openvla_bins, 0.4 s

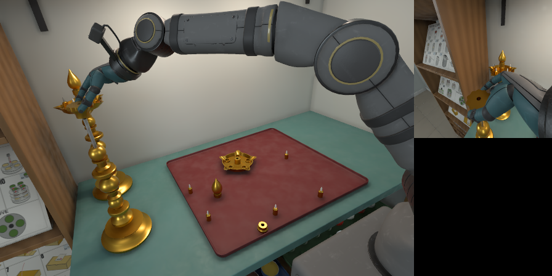R -264 -71 470, -56 83 -5, -57 -34 75, 31, tips 13 8 105, 13 67 105, 6 38 52. Base. Camera 1378, -10 -88 -47

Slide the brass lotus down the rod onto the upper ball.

129 134 131 128 128 128 50 128 128 128 128 128 128 128 128 128 128 128 128
